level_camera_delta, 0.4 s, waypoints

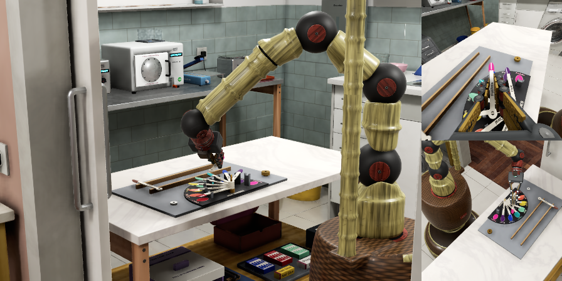R 12 543 1958, 22 59 78, 96 1 -27, 10. Camera 648, 0 24 97, 100 1 0

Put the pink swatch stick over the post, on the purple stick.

R577506491494546502496
